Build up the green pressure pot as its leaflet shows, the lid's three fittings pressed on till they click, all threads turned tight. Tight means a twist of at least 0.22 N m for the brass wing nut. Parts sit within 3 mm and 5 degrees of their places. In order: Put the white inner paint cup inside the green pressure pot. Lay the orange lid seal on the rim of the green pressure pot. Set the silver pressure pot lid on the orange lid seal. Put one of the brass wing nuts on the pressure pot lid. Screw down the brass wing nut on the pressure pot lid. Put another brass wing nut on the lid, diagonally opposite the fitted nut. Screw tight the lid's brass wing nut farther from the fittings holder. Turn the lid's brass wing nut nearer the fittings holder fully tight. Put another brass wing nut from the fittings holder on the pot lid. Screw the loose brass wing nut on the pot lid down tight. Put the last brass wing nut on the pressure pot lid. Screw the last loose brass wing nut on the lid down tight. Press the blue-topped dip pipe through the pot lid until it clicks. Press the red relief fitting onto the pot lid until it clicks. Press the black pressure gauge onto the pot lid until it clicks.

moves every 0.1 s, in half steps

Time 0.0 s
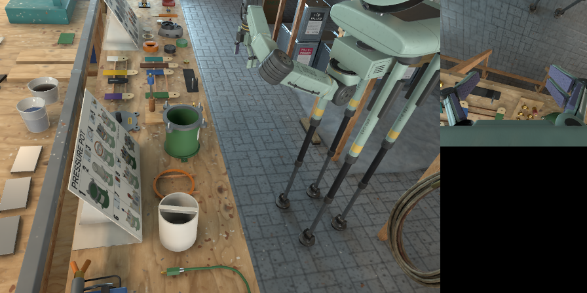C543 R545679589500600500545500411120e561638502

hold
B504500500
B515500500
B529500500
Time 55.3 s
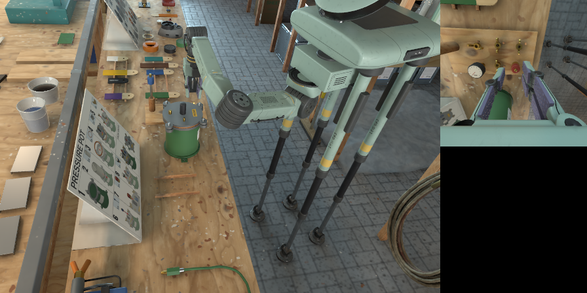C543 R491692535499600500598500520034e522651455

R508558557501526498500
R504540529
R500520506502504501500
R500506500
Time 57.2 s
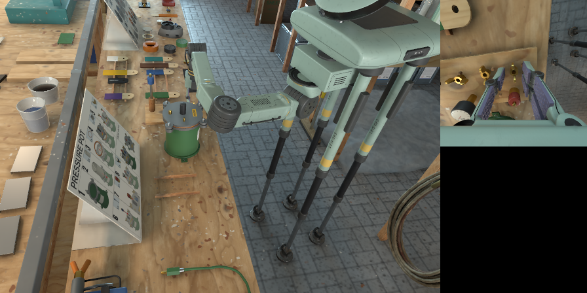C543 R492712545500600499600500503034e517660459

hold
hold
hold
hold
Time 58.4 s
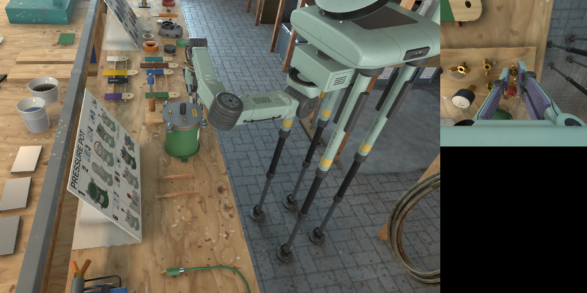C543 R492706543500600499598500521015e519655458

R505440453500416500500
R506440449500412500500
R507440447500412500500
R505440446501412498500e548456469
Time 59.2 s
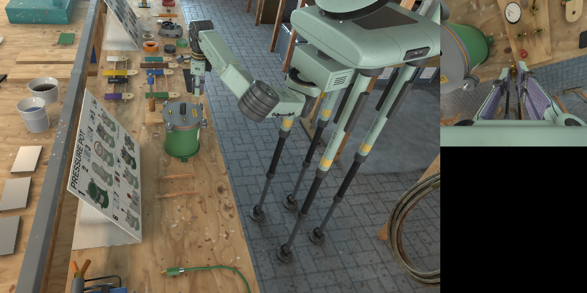C543 R495681522500600500513500599015e541635444

R505444446499414497500e545474483
R505444446499412497500e544472485
R506440449500414500500e542478486
R507442447498414499500e545474489
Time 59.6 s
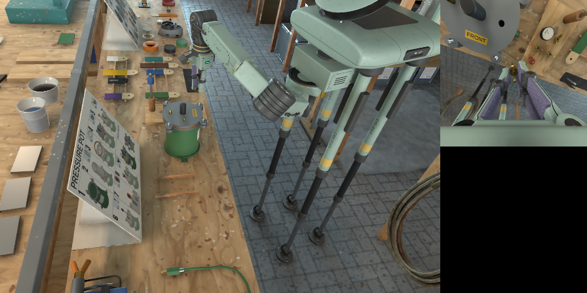C543 R497666509500600501442499581015e550630440

R507448447498414499500e536482490
R505458453498422499500e535482492
R503482469500450500500
R502504490500482500500
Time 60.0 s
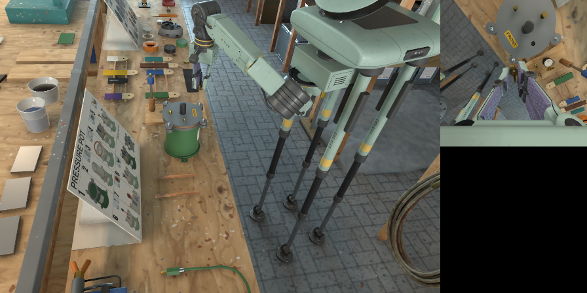C543 R498658499500600501408500540015e558626438

R500512500
hold
R500502500
R500502500
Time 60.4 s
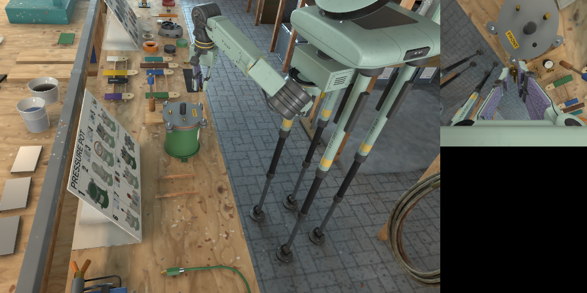C543 R498659499500600501408500539015e559626438

hold
hold
hold
R500516500
R499532502
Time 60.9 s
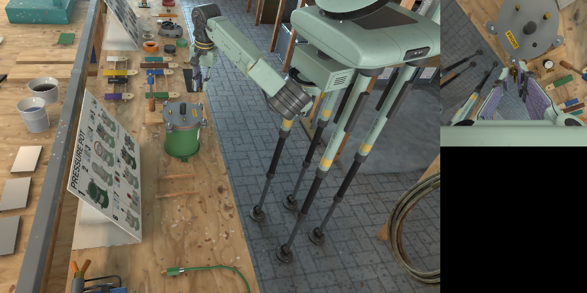C543 R498661499500600500408500539015e559627437

R499544502
R501544503498500499500
R502538501
R500528500
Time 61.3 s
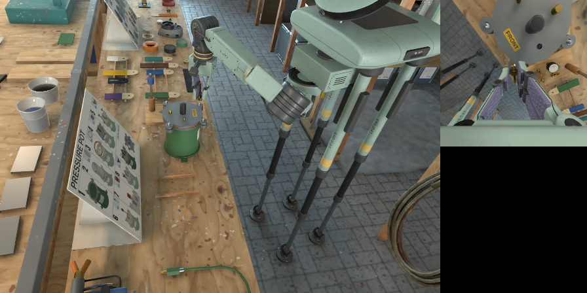C543 R498670500500600499408501539015e558629436

R501520498
R500514500
R500510500
R500508500
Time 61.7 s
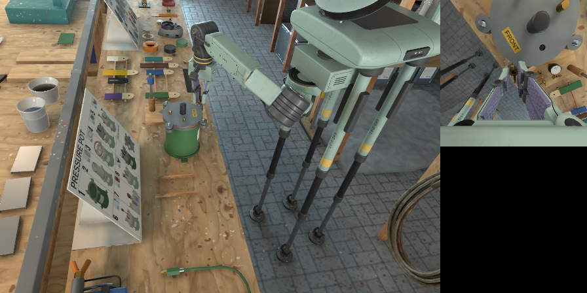C543 R498674500500600500408501539015e558631435

hold
hold
R500504500500518500500
R500504500500542500506e484530492
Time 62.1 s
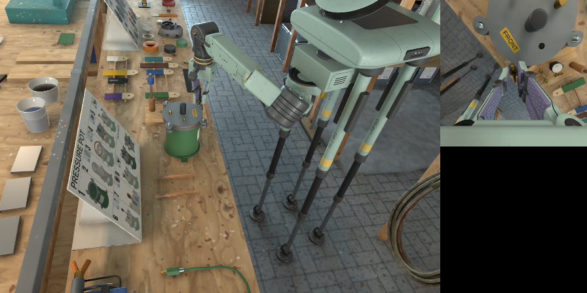C543 R498674500500600499412500548015e558632435

R500504500500572500500
R500504500501596498500
R500502500501608498500e481532493
R500502500502612501500e491518496
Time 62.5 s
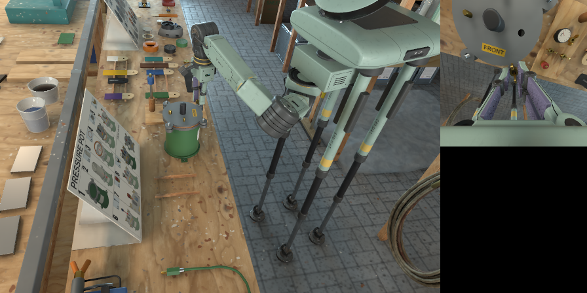C543 R498674499500600499466501594015e553640433

R498502499502610501500e497510497
R498502499500608500500e498504499
R498502499500610500500e500502500
R498502499500610500500e500500500
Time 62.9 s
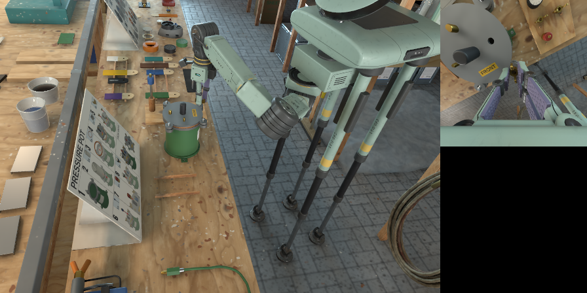C543 R498674499500600500545500589015e552641433

R498502499500612500500e500500500
R497502501500610500500e500500500
R497500501500606500500e500500500
R497500501500606500500e500500500
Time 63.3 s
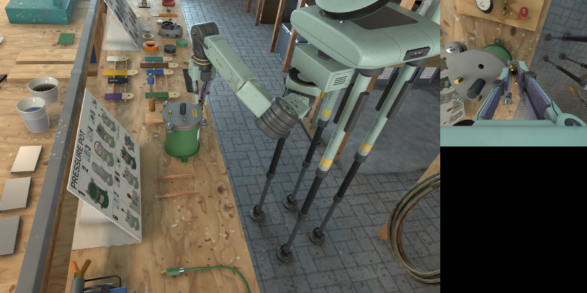C543 R498674499500600500596500527015e552641433

R499500502500608500500e500500500
R499500502500610500500e500498500
R499500502500608500500e500498500
R499500502500610500500e496508499
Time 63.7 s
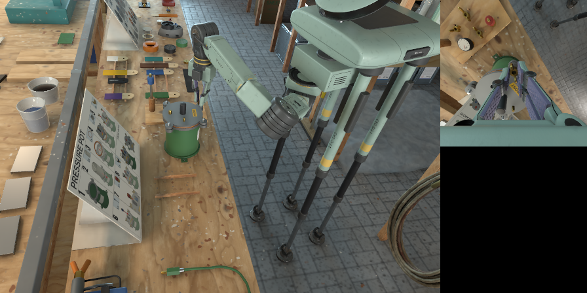C543 R498674499500600500585500447015e552641433

R499500502500608500500e498504499
R499500502500610500500e502496501
R500500500500608500500e498504499
R500500500500610500500e500500500
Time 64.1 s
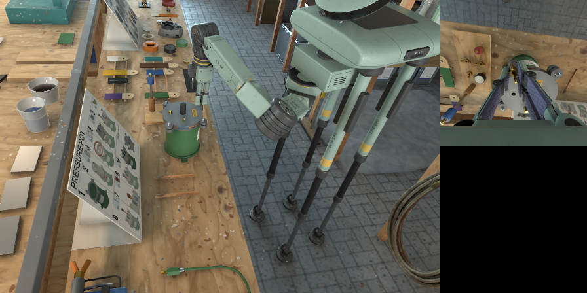C543 R498674500500600500519500402015e552642433

R500500500500608500500e498504499
R500500500500610500500e496504500
R500500500500608500500
R500500500500598500500e477536500
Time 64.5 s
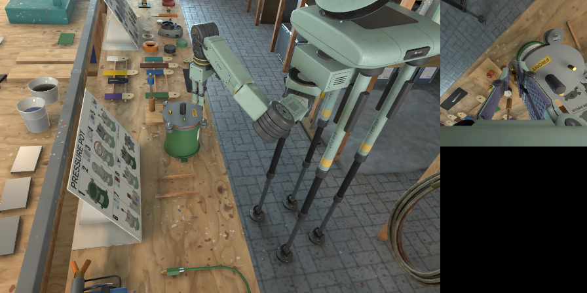C543 R498674500500600500449500414015e550644433

R500500500500564500500
hold
R500500500500504500500
hold
hold
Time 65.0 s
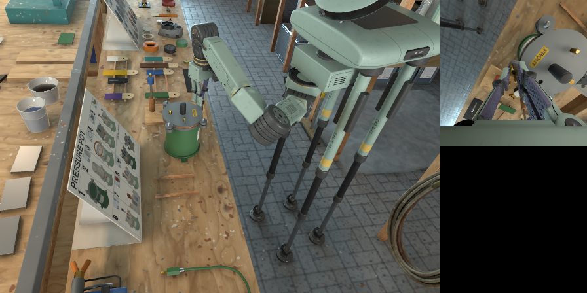C543 R498674500500600500427500432015e548647433

R500502500500498500529
R500502500500494500500
R500502500500482500500
R500500500500464500500
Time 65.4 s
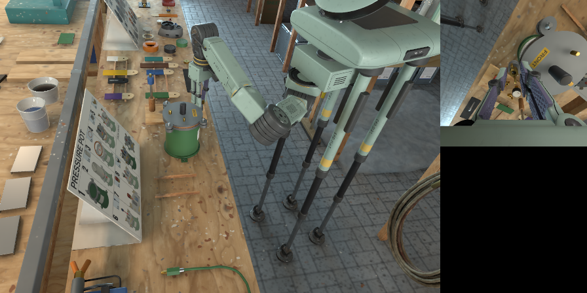C543 R498674500500600500431500427030e549647433

R500500500500434500500
R500500500500406500500e531452503
R500500500500394500500
R500498500500390500500
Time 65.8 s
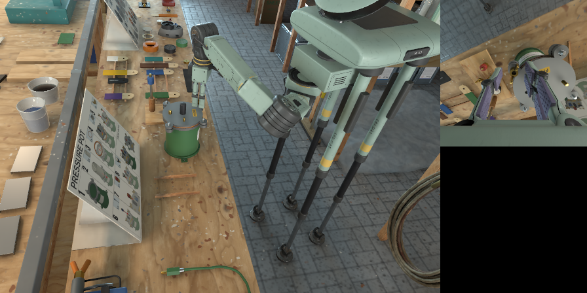C543 R498675500500600500478500402044e554638433

R498498499502392501500e523464507
R498500499502392501500e512484502
R500500500500390500500e502496501
R500500500500392500500e496506499
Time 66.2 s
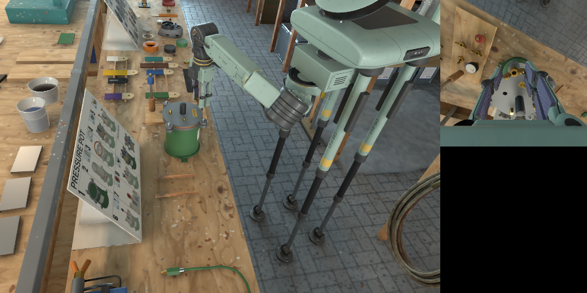C543 R498674500500600500565500424044e558633434

R500500500500392500500e502498501
R498500499500392500500e504494501
R498500499500392500500e498502499
R501500498500392500500e496508499
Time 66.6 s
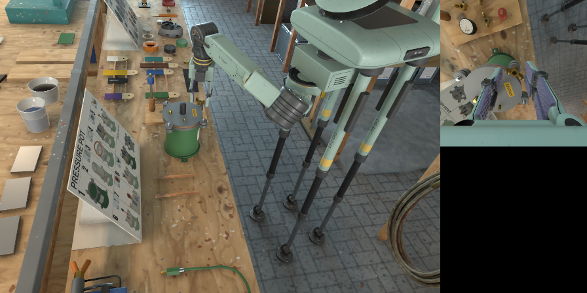C543 R498674499500600500600500498044e558632434

R501500498500392500500e504496501
R500500500500392500500e502496501
R500500500500390500500e498502499
R500500500500392500500e498502499
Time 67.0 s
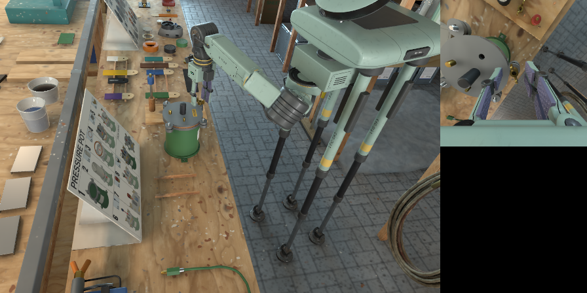C543 R498674499500600500569500572044e558632434

R501500498500392500500e500500500
R502500501500390500500e496506499
R502500501500392500500e501498503
R500500500498392499500e503492503
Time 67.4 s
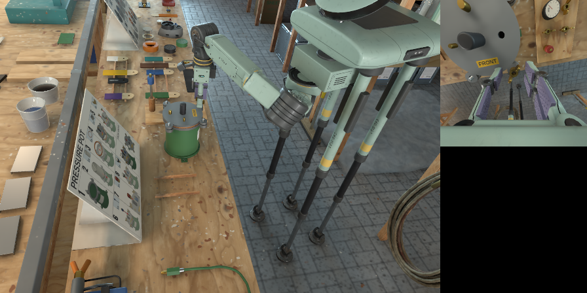C543 R498674499500600500493500600044e558633434

R500500500498392499500e498502499
R502500501500390500500e495510496
R502500501500390500500e504496500
R500500500500392500500e504494501
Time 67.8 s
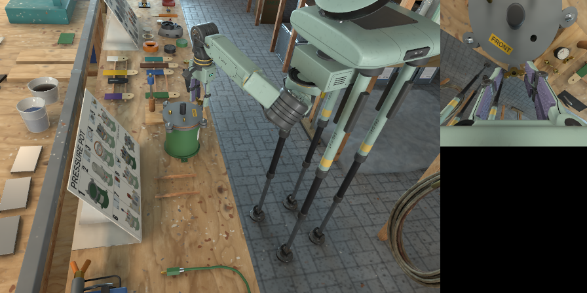C543 R498674499500600500422500563044e558632434

R500500500500392500500e498502499
R500500500500392500467e504494501
R499500502500398500500e514476508
R501500503500410500500e507488503
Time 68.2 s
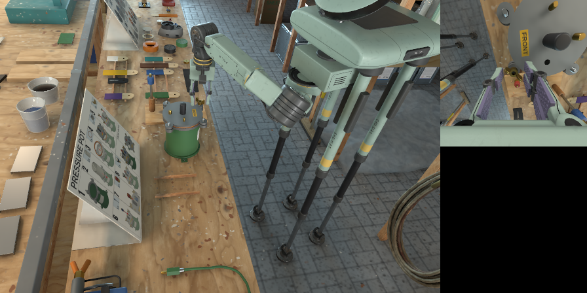C543 R498674499500600500401500488037e559630435

R500500500500436500500e502498501
R501500498500464500500
R503500499500500500500
R503498499500534500500
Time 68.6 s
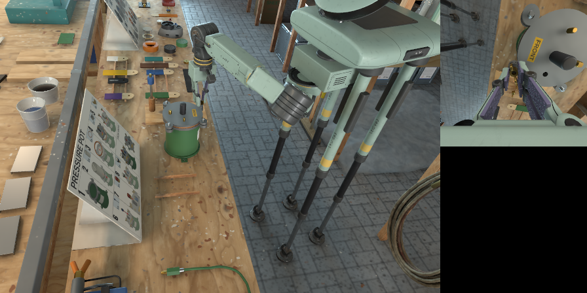C543 R498674500500600500408500460015e560629435

R500498500501572498500e474540490
R501498498500598500500e471542491
R501498498500608500500
R501500498500610500500
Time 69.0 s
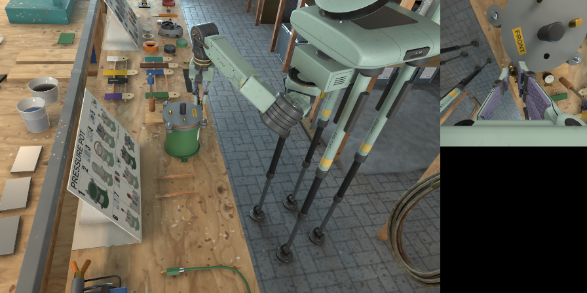C543 R498674499500600500403500526015e554638433

R501500498500608500500e484526496
R498500499500610500500e498504499
R498500499500610500500e506490500
R498500499500610500500e500500500
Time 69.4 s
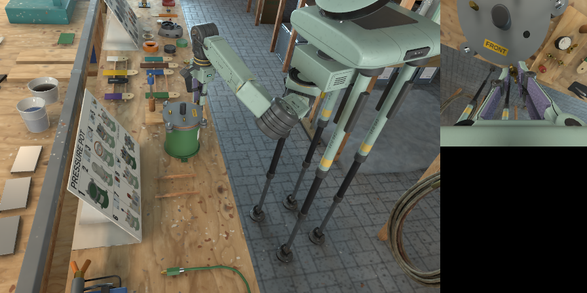C543 R498675499500600500453500588015e553641433

R498500499500610500500e498504499
R498500499500610500500e504496500
R498500499500608500500e500500500
R498500499500610500500e498504499
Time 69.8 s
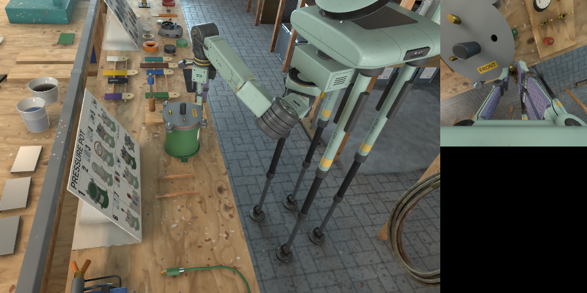C543 R498675499500600499534501594015e552641433

R498500499500610500500e500500500
R498500499500610500500e500500500
R497500501500612500500e500498500
R497500501500608500500e502496501
